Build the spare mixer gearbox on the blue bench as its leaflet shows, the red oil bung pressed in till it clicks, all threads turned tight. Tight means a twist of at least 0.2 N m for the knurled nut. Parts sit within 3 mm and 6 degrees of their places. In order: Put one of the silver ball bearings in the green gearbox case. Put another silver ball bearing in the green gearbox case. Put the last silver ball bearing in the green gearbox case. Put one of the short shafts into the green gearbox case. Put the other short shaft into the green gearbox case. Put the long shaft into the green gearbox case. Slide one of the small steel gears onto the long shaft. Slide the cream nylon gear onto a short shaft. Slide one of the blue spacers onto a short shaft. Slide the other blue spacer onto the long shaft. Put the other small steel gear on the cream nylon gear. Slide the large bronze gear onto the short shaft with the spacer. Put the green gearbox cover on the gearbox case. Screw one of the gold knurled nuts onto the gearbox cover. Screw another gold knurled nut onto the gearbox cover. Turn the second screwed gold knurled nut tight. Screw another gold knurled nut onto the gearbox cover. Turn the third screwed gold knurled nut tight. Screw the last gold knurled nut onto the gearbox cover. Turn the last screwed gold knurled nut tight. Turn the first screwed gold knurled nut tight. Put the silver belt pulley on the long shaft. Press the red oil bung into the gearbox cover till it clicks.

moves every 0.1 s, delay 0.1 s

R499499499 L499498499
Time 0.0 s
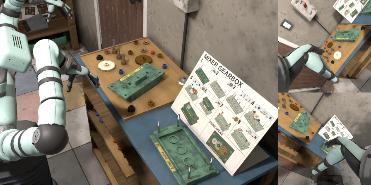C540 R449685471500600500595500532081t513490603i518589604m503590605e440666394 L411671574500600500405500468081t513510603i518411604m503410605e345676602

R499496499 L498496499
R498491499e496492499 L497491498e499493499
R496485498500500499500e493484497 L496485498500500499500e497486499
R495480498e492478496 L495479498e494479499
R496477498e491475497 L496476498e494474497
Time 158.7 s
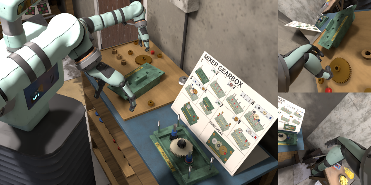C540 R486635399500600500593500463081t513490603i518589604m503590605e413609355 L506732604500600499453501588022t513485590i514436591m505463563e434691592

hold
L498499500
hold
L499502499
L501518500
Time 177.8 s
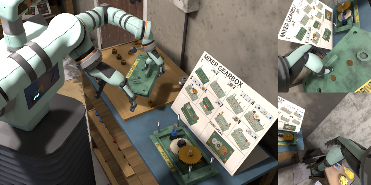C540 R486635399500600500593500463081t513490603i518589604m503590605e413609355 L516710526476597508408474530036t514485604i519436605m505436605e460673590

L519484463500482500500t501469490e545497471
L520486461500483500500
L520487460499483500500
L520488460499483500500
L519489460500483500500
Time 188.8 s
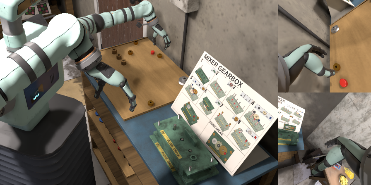C540 R486635399500600500593500463081t513490603i518589604m503590605e413609355 L528732614500600499414500550054t513494604i520427606m505427605e448686591

hold
hold
L498498499
L498500499t500497500i500502500m500503500
L499509499t500495500i500504500m500505500
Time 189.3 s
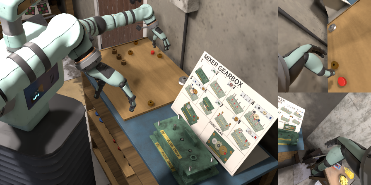C540 R485635399500600500593500463081t513490603i518589604m503590605e413609355 L528736615500600500415500553054t513494604i520427606m505427605e449688590

L499518499
L499520499t499499500i500499500m500501500
L499518499t500492499i499503499m500504499
L498512499t500499500i500502500m500501500
L498505499t500494500i500504500m500504500
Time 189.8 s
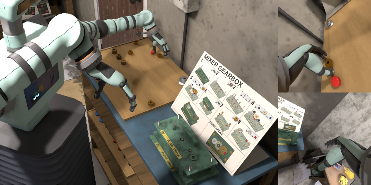C540 R486635399500600500593500463081t513490603i518589604m503590605e413609355 L528745615500600500415500553045t513489604i520430605m505432605e452692587

Lt500503500i500501500m500499500
L499499499
hold
hold
hold
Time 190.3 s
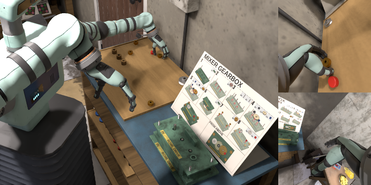C540 R486635399500600500593500463081t513490603i518589604m503590605e413609355 L528747614500600500415500553044t513489604i520433605m505432605e452693587

hold
hold
L499498499
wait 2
Lt500497500i500503500m500503500
L499497499t500495500i500505500m500505500
hold
Lt500496500i500505500m500505500
Lt500496500i500505500m500505500
Li500505500m500505500
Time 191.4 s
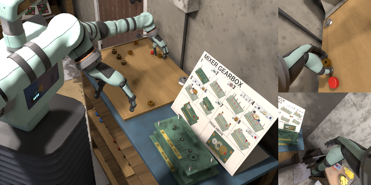C540 R486635399500600500593500463081t513490603i518589604m503590605e413609355 L528747614500600500415500553034t513485604i520438605m505437605e452693587

Lt500497500i500505500m500505500
Lt500497500i500505500m500505500
Lt500496500i500505500m500505500
Li500505500m500505500
Lt499501500i500505500m500499500
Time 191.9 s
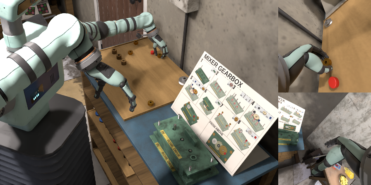C540 R486635399500600500593500463081t513490603i518589604m503590605e413609355 L528747614500600500415500553023t513480604i520445605m505445605e452693587

Lt500496499i500501499m500502499
Lt500490498i499503499m500504498
Lt501489498
Li499503499
Li499505498m500505498
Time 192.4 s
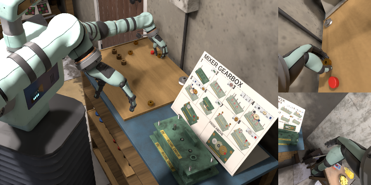C540 R486635399500600500593500463081t513490603i518589604m503590605e413609355 L528747614500600500415500553020t513479604i520447605m505446605e452693587

Lt501491498
Li500504499
hold
hold
hold
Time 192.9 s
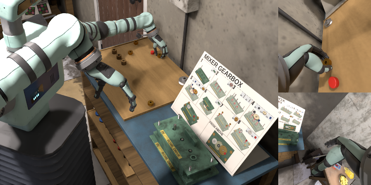C540 R486635399500600500593500463081t513490603i518589604m503590605e413609355 L528747614500600500415500553020t513479604i520447605m506446605e452693587

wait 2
Lt501490498i499505499
L498496499500501500500t501489498m499506499
L498489499
L499481498
L499473496500502500500
L498467492500503500500
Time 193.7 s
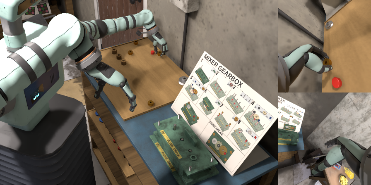C540 R486635399500600500593500463081t513490603i518589604m503590605e413609355 L528742614500600500416500554020t513479604i520447605m505446606e451691588

L497462483500504500500t502489497i499505498m500506497
L497460472500505500500t502487497i499506498m500507497
L496466460499505500500
L496472452499505500500t501486496
L496480448499506500500
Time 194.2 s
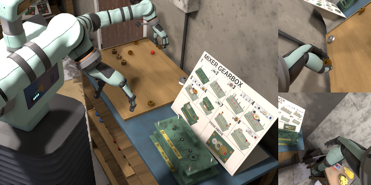C540 R485635399500600500593500463081t513490603i518589604m503590605e413609355 L527723599500600501420500561019t514479605i520448605m505446605e442685593

L495486446499506500500
L495490445499505500500
L496492444498505500500
L495493445498506500500e505503498
L495494445499506500500
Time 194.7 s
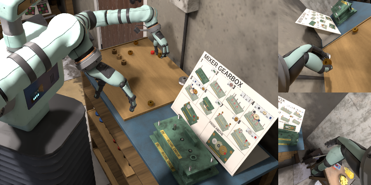C540 R486635399500600500593500463081t513490603i518589604m503590605e413609355 L526718569500600501427499568019t514479604i520448605m505446605e439683594

L496493444499505500500
L495493444499505500500
L495493444499506500500
L496493444499506500500e524497494
L496493445499505500500e528498491
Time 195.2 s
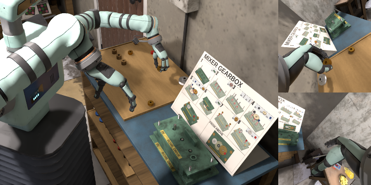C540 R486635399500600500593500463081t513490603i518589604m503590605e413609355 L524715539499600501434499575019t514479604i520448605m505446605e446681593

L496493445499505499500t500487496e531496489
L495492444499506499500e534500485
L495492444499506500500
L496493444499505500500
L496493444498505499500
